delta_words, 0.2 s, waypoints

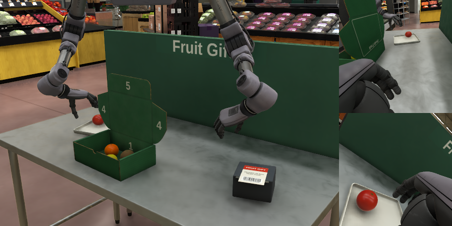R -396 514 1653, 26 94 20, 72 -33 61, 83, tips 15 -2 124, 25 95 126, 5 96 125, -15 95 122, -38 93 108. L 216 497 1325, 6 88 48, 98 4 -19, 36, tips 15 -22 124, 23 -73 126, 5 -72 125, -13 -72 122, -34 -73 109. Base. Camera 1423, -1 31 95, 100 2 0

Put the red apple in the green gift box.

R right 34 down 14 away 92 ccw 9 tipleft 1 open 1t500500500i500500500m500500500r500500500l499502500 L left 1 near 1t500500500i500500499r500500500l500500500 B500500500
